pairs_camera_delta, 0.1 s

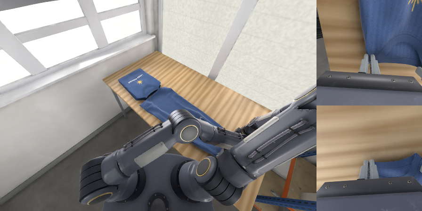R 490 224 708, 1 58 82, -70 59 -41, 3. L 363 297 656, 0 58 81, 70 -58 41, 4. Base. Head 0 54. Camera 754, 0 -58 -81

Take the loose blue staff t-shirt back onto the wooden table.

R: position x=+0 y=+0 z=+0 grip=+2 | L: position x=+0 y=+0 z=+0 grip=-3 | base forward=-3 left=-4 turn_left=+0.0 | head pan=-0.1 tilt=+0.0
